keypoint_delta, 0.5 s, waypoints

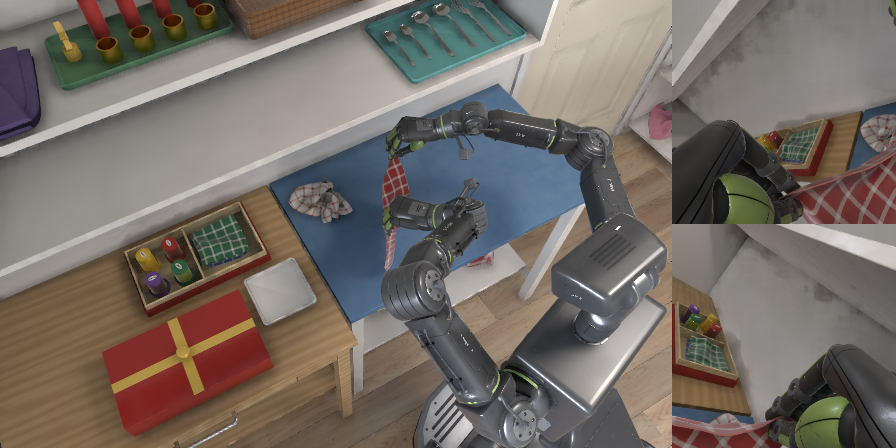R 109 1116 930, -50 86 2, -86 -50 2, 0, tips 14 42 125, 22 51 126, 4 49 125, -13 47 122, -27 49 109. L 98 1122 725, -34 93 16, 84 38 -38, 0, tips 15 -39 125, 21 -52 126, 4 -47 125, -13 -47 122, -27 -49 109. Base. Camera 2206, -3 84 54, 100 4 0

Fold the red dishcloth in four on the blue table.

R500500501t502513496i499492497m500496498r500500500l500500500 L500500501501501500501501500t501486495i499510496m500504498r500500500l499499500 B483364646
